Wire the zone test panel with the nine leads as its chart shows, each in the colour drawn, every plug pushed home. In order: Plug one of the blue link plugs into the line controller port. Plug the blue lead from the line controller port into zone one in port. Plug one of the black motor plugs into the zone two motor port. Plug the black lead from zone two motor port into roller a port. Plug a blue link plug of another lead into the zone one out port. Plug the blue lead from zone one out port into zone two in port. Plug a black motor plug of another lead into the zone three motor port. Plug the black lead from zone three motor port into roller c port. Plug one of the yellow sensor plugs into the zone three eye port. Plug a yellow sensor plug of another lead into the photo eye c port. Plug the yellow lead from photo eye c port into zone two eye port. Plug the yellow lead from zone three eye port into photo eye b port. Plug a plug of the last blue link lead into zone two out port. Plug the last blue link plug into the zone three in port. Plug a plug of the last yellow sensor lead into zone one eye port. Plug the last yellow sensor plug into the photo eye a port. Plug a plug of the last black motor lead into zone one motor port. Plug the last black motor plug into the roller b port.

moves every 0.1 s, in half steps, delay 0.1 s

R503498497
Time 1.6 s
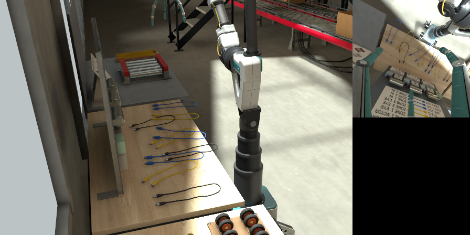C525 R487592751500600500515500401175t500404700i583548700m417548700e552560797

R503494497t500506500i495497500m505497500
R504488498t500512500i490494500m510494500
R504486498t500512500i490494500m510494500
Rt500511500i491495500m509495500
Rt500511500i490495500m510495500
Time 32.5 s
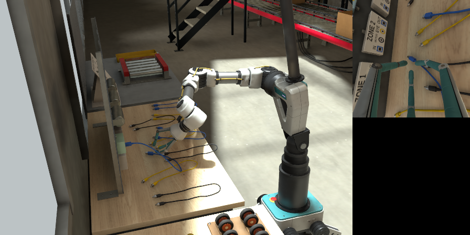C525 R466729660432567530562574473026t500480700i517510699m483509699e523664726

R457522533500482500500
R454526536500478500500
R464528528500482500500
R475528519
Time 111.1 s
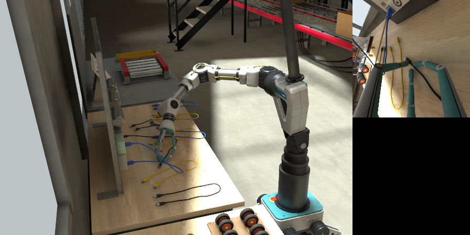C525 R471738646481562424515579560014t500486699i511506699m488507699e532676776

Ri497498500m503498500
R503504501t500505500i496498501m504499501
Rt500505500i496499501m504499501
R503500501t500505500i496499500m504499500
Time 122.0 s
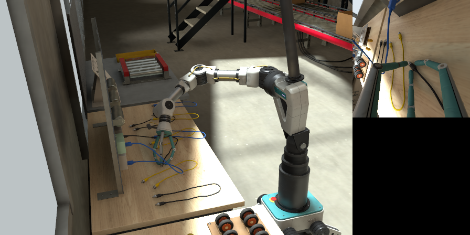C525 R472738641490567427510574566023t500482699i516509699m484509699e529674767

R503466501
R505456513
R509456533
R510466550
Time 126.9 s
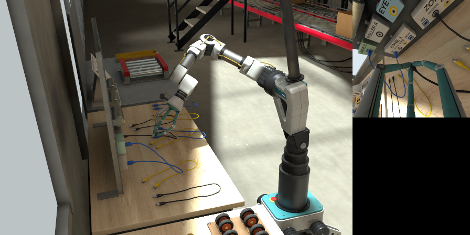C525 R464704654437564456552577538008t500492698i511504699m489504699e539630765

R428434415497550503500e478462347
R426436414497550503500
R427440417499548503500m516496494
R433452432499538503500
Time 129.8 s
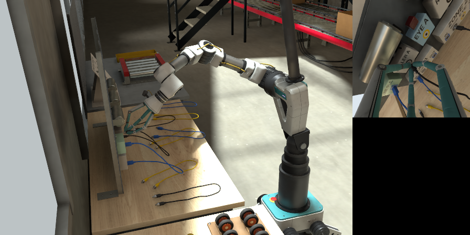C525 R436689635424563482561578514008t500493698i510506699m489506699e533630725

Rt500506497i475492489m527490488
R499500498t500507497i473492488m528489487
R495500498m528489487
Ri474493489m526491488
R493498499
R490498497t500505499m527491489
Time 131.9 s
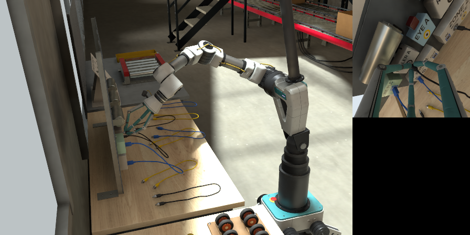C525 R436689634424563482561578514010t500494697i512507699m488508699e533630725

Rt500497500m499501500
Rt500498500m501500500
R506498500499500503500t500495501i500499500m500499500
R513502501498500512500t500494502m499500501
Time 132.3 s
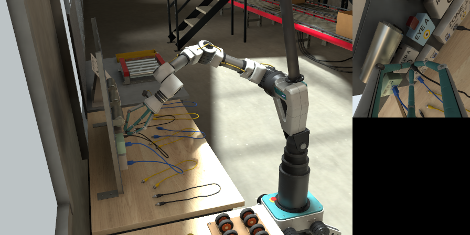C525 R436689634424563482561578514015t500490697i514509699m487509698e533629725

R520510502496502521500t500495502i500500501m499500501
R532516504494502533500t500497501i501500501
R539520506491502541500e517470493
R539520506491500541500e514476488
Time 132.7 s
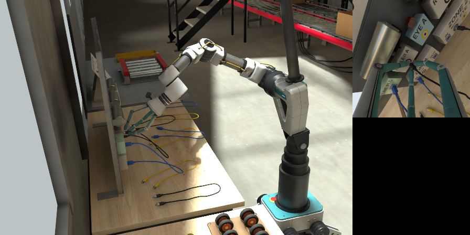C525 R439690635417552482551585512020t500484699i514508700m486509699e536625726

R534516503491500536500
R522510502495500524500
R513504499
hold
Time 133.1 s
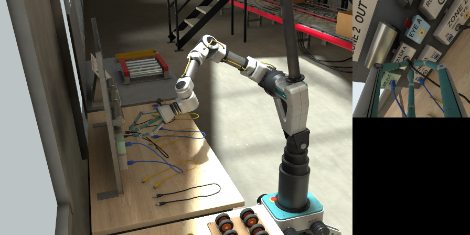C525 R443692636409535479534594508020t500484699i515508700m486509699e537623725

hold
hold
hold
R503498501t500504500i495497500m504497500
hold
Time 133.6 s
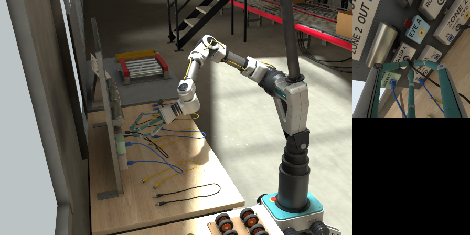C525 R443692636408534480533594508020t500484699i514508700m486508699e537623725

Rt500504500i495497500m504497500
Rt500504500i495497500m504498500
R502498499t500504500i495497500m504498500
R499496498t500504500i495497500m504498500
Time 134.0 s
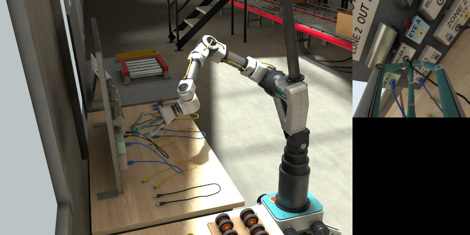C525 R443692636408534480533594508006t500490699i508504700m491505699e537623725

Rt500504500i494497499m504498500
R497494497t500504500i494496499m505497500
R494492496t500499500i497498499m506497499
R491490495t500504499i493496497m506496498
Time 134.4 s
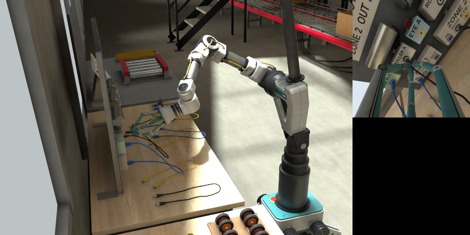C525 R443692636408534480534594508003t500493700i507504701m492504701e537623725

R491490495t500508497i487492494m511493495
R490492496
R486494497
R480494498
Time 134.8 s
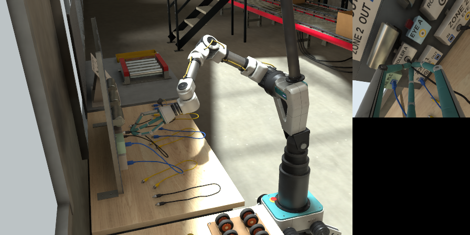C525 R443691636408535479534594508002t500494699i507504700m493505700e537623724

R475494497
R471494499
R469494498
R471496499
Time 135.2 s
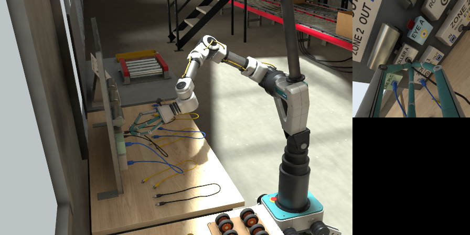C525 R441690635409535479534594508002t500495698i507505700m493506699e536624724

R472496496
Rt500506498i486490495m512491496
R475498497t500507498i484489494m513489496
Rt500507498i483489493m514488495
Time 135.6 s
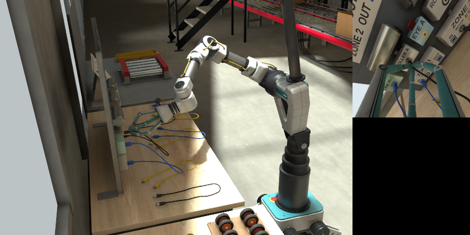C525 R440690635409535479534594508002t500497698i507506700m494507698e536625724

Rt500508497i481488492m515487494
Rt500509497i480487492m517486494
Rt500510496i478486491m518486493
R482498499t500508497i481488492m516487494
R494498500t500498500i492494496m505493498
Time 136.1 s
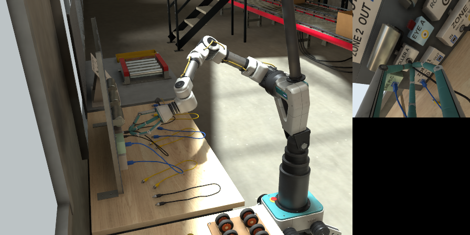C525 R440690635409535479534594508001t500498697i507506700m494508698e536625724

R504498500t500487502i505501499m493500501e504494498
R513498501t500484502i509505499m489503501
R527490502t500486502i511506500m489504502
R543480504t500495500i506504500m494503500
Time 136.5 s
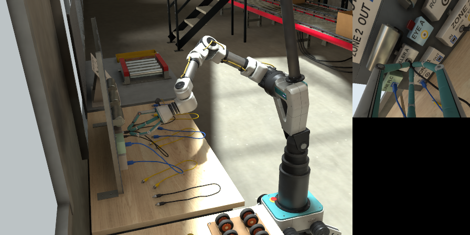C525 R441691635408535480534594508020t500483699i514508699m486509699e537623724

R549466508t500499500i501501500m499500500
R553458509t500501500
R562452524e527458534
R571454553500502496500e533452560
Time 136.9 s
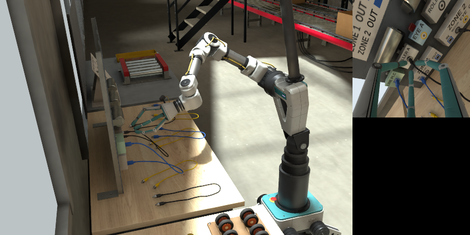C525 R448685637408534479533594508026t500480700i517510699m483510699e540618728

R573462584501504491500e537452584
R570474608503506486500e538460603
R563486617502506484500e526488621
R558494621504506483500e520508632
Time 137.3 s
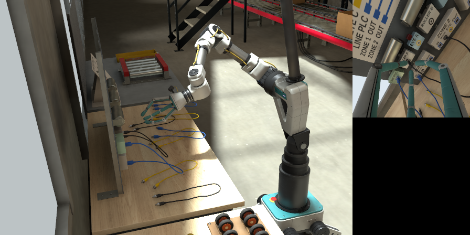C525 R460680651410539481538592507026t500481700i517510699m483510699e547610744

R553506623503506481500e516526634
R546518624503506481500e512544635
R540534618503506481500e512550625
R531554613503506481500e512554608
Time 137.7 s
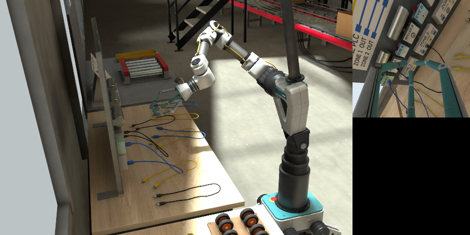C525 R468682672413548485547588507026t500481700i517510699m483509699e549616767

R522572606504508483500e512550592
R516586597502508484500e504566585
R509594591502506484500e499582582
R506598588502506484500e501582575
